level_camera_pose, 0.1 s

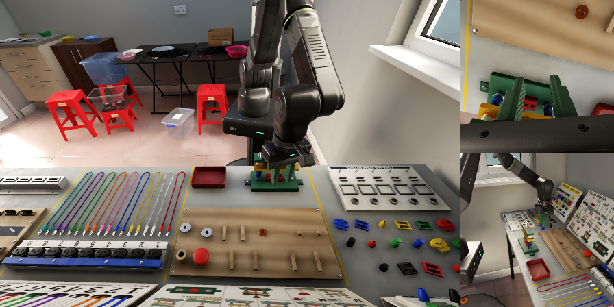R 122 424 389, 0 100 1, -95 1 -31, 29. Base. Camera 1318, -3 64 76, 100 5 0
R530606347500600501405501469029 B500500500

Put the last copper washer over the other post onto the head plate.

R525614338500600500405500469032
